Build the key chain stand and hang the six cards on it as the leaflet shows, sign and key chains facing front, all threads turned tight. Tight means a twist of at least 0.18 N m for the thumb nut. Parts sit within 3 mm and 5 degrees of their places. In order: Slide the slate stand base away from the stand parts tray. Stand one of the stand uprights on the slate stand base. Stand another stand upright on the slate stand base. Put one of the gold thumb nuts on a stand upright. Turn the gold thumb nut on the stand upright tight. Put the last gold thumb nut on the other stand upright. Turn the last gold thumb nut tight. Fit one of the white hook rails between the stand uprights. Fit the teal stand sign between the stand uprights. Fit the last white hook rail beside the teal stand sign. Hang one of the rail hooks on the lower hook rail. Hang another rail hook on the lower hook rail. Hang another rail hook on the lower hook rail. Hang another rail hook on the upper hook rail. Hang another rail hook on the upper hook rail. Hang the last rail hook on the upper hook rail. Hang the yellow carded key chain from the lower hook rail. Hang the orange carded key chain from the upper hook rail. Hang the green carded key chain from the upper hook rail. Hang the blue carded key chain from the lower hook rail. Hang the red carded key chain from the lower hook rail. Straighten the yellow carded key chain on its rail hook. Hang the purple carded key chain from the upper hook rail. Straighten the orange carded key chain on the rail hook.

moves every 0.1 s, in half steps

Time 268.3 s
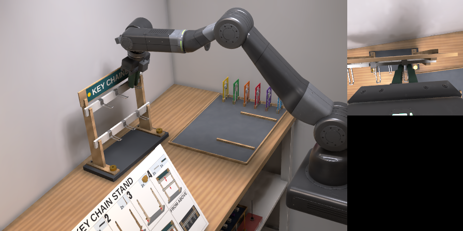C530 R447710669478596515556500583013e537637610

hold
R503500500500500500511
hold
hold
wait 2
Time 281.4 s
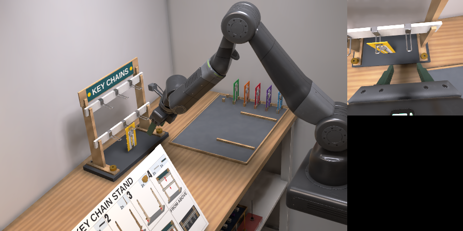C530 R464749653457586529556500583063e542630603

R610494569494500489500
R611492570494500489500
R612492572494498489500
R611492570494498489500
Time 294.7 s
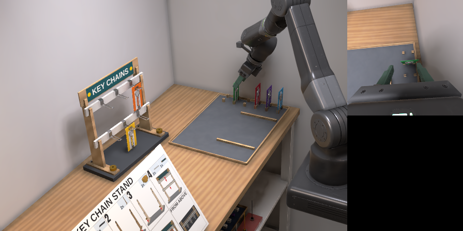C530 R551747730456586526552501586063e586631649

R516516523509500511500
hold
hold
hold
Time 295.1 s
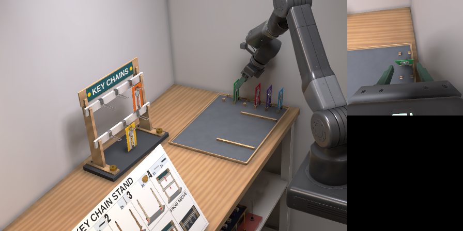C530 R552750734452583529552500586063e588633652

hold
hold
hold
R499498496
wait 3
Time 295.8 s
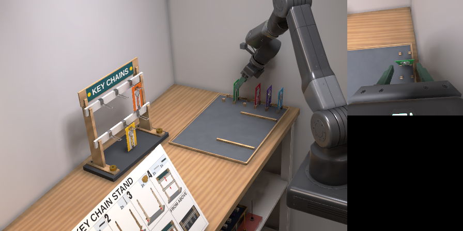C530 R552750733452583529552500586063e588633652

R496506501500498500500
R490514503
R482524506
R479528509
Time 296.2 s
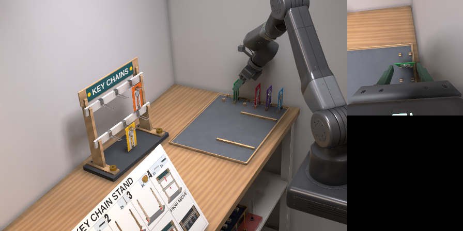C530 R550754735452583528551500586063e586636654

R483524508500498500500
R490514503
R497504500
hold
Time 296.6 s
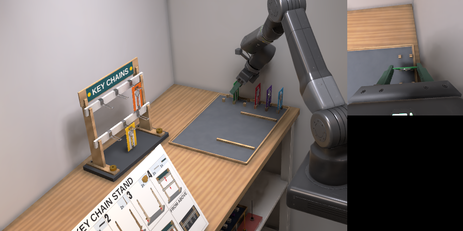C530 R548757736451583528550500587063e584639656

hold
R500498497500500500460
R500498497500500500460
R500498497500500500460
hold
R502498499500500500460
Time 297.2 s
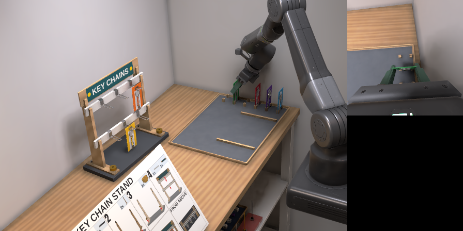C530 R548757736452583528550501587051e584639656

R502498499500500500490
R500498497500500500490
R500498497500500500490
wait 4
R500490497
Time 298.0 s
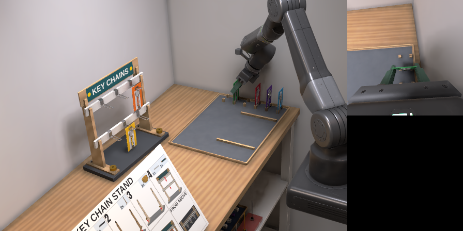C530 R548757736452583527550501587051e584639656

R500480497
R499462496
R494448492
R476446473
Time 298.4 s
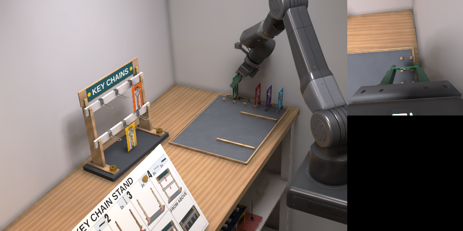C530 R547750736452583527550501586051e585635653

R455454449500502500500
R432462426
R418470412
R412474407
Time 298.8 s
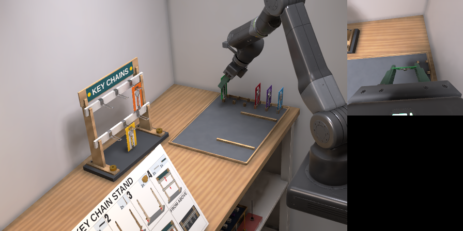C530 R532741719452583528551501586051e579627641

R413476406500502500500
R413474406
R413474406
R413474406500500500500
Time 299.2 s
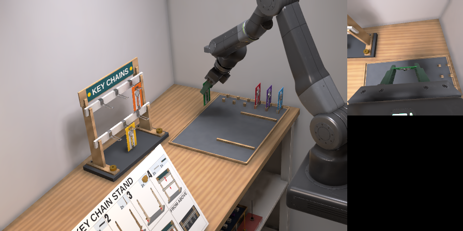C530 R513736700453583529552500585051e572621627

R413474406500502500500
R413474406
R411476407498502501500
R411476407
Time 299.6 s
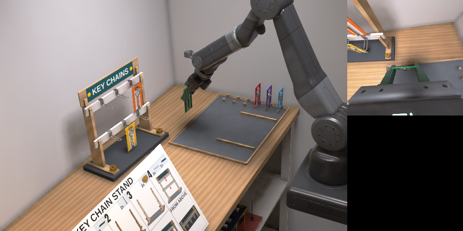C530 R496732683453584529553500585051e566618614

R413474406
R413474406500502500500
R413476406
R414476407498502501500
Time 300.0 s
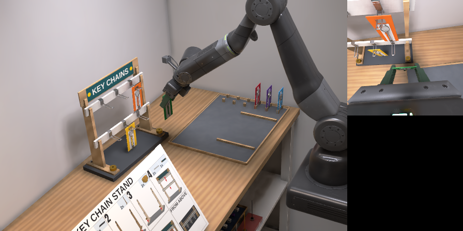C530 R477727663454584530554500584051e560618603

R414476407
R414474407498502501500
R414476407
R414476407
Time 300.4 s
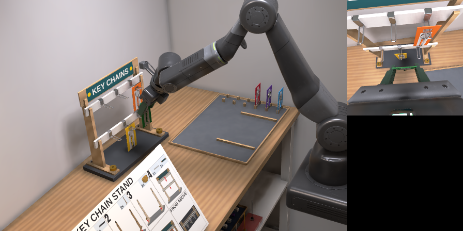C530 R456721641455584530556500583051e554620594

R415476411
R419478426497502500500
R425482447
R441488477500500500500
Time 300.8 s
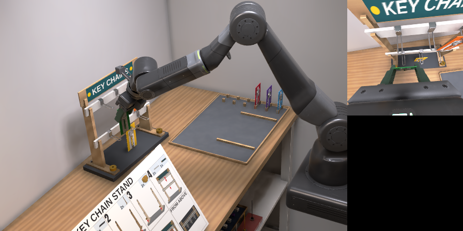C530 R439717627455584530556501583051e545625587

R464494503
R485496510
R497498505
hold
R504498502
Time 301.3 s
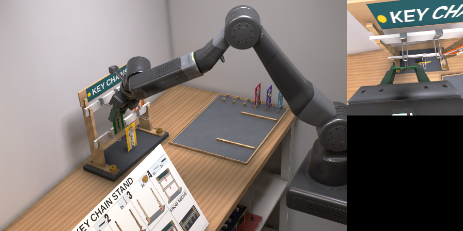C530 R435717628455584530556501583051e541628587

hold
hold
R504498502
R505498503
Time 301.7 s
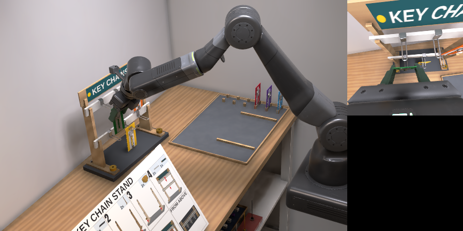C530 R436717628455584530556501583051e541628587

hold
hold
hold
R498498504
R493498508
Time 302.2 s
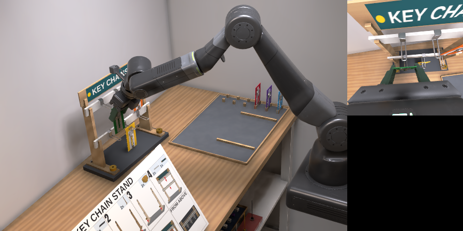C530 R435717629455584530556501583051e541628587

R487498510500498500500
R484498512
R481498515500498500500
R480500516
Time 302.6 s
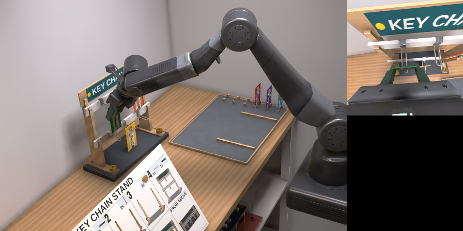C530 R432717631455584529555500583051e539630589

R480498516
R483500514
R487502510
R493502508
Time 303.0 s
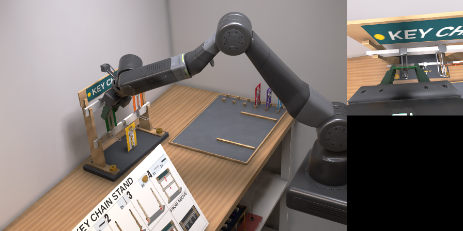C530 R427718634455584529555500584051e535634590

hold
R501500502
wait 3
R503498500500500500512
hold
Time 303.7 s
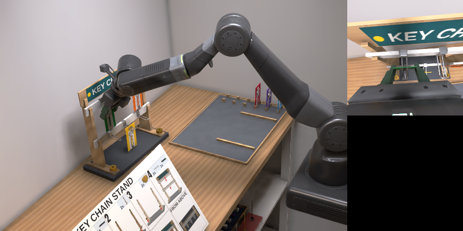C530 R427718635455584529555500584051e535634590

hold
hold
hold
hold
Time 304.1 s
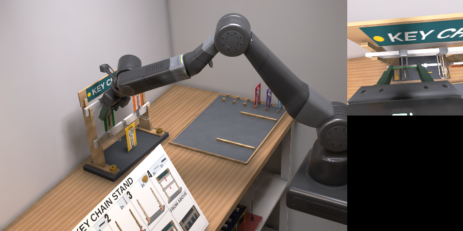C530 R427718635455584529555500584063e535634590

hold
hold
R512498496
R524498489
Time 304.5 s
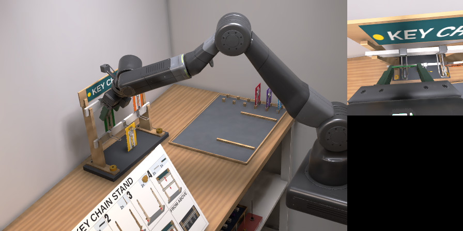C530 R428718634455584529555500584063e535634590

R542498479
R562500479
R584506497
R600512521
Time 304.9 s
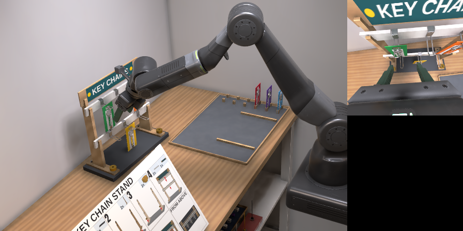C530 R442719632455584529555500584063e544626589

R612516539499500498500
R618516547498500497500
R620518549496500495500
R620518549496500495500
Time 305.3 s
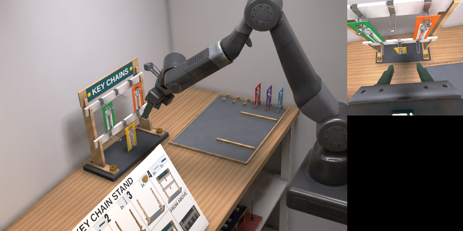C530 R467723642456586528555501584063e557618593

R621518550497500492500
R621516550495500491500
R620516549494500489500
R620516549494500489500
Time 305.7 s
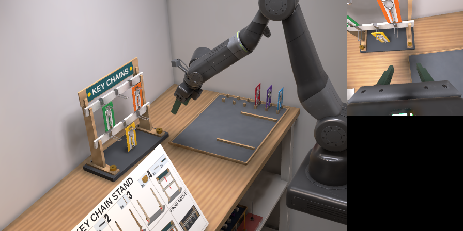C530 R489727651460588525554501584063e568613597

R621516547494500489500
R621516550494500489500
R621516550495498491500
R620516549498498494500
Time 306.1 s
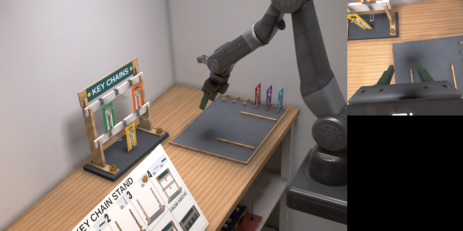C530 R517731662466592520553501585063e578610601

R618516550499500496500
R616514551499500496500
R619514551
R619516551500500500500
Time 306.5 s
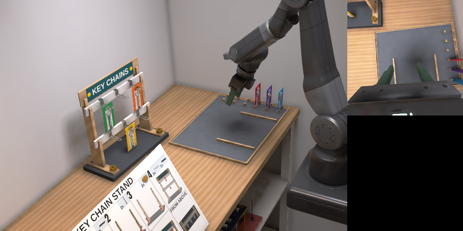C530 R542734673467592520553501585063e586609606

R616516551501500502500
R616516551
R616516554503500500500
R613518556502498503500
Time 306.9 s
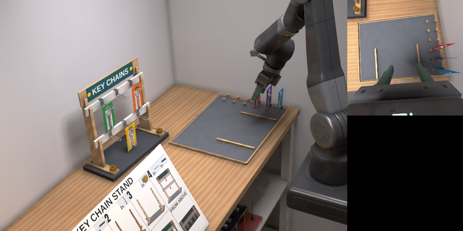C530 R567738684465591521553501585063e594609614

R608522563505498506500
R602526568507500509500
R595530576510500513500
R585532579511498514500
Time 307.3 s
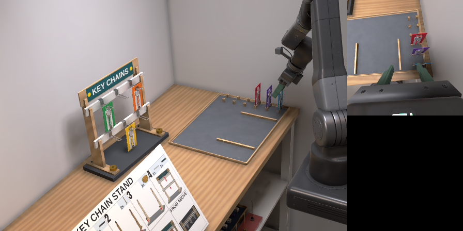C530 R588744699457587525552501585063e604614628

R563534567510498513500
R537534550507500509500
R515520526505500506500
hold
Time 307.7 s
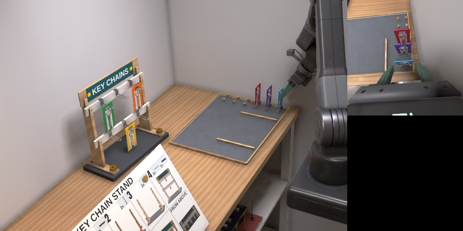C530 R595749708452583528551501586063e611622641

hold
R499498498
R497500500
R494508502
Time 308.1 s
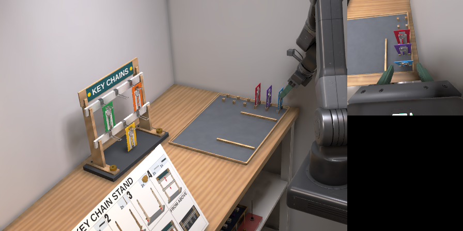C530 R595750709452583528551500586063e612622641

R488516501
R484524505
R479530506
R482526506
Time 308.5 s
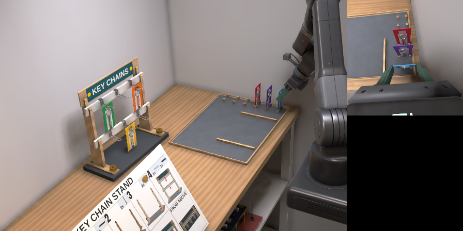C530 R591755710452583528551500586063e610625645

R488516504500502500500
hold
hold
R500498497502500499460
